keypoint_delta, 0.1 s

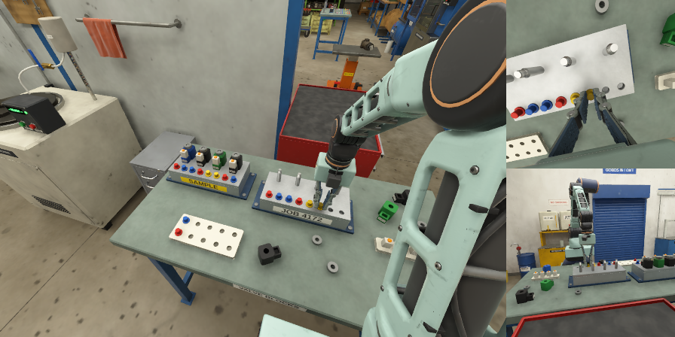R 224 543 405, 0 100 0, 96 0 -29, 14. Base. Head 17 44. Camera 639, 0 69 72, 100 0 0

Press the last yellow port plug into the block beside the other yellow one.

R500500500507500498493500502 B500500500
